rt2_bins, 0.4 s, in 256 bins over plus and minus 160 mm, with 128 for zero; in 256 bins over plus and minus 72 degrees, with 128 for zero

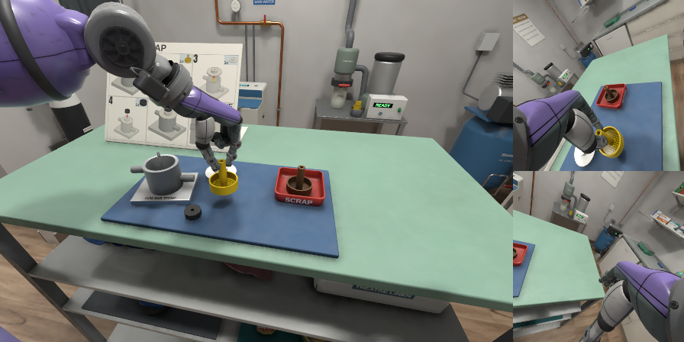R 388 -161 217, 0 0 -100, 91 -42 0, 96, tips 15 -12 123, 21 106 124, 4 106 125, -13 107 122. L 506 221 109, 0 0 -100, -84 55 0, 3, tips 15 -32 124, 16 -57 126, 6 -44 71, -10 -40 63. Head 22 34. Camera 205 33 325, 77 31 -56, 38 -93 0

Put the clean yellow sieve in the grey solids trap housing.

0 128 128 128 128 128 128 0 128 128 128 128 128 128 128 128 128 128 128 128 123 184 166 128 128 128 254 127 130 128 127 127 128 128 128 125 128 128 126 128 128
